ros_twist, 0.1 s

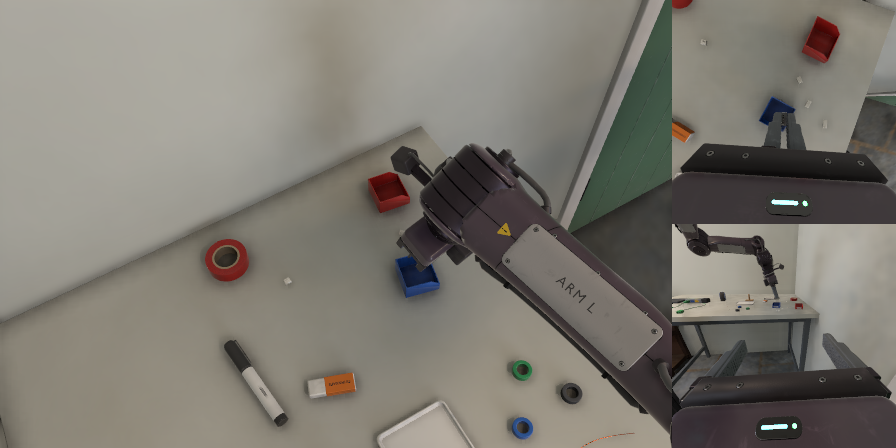R 450 -84 111, -7 100 -7, 99 8 10, 110. L 356 547 74, 29 11 -95, 36 -93 0, 7. Camera -51 748 825, 54 -11 -83, -30 -95 -7

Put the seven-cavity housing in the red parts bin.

right_twist: {linear: {x: 0.005, y: -0.002, z: -0.003}, angular: {x: 0.00, y: 0.00, z: 0.00}}
right_gripper: {position: 0.110}
left_twist: {linear: {x: 0.215, y: -0.019, z: 0.011}, angular: {x: 0.00, y: 0.00, z: 0.00}}
left_gripper: {position: 0.000}
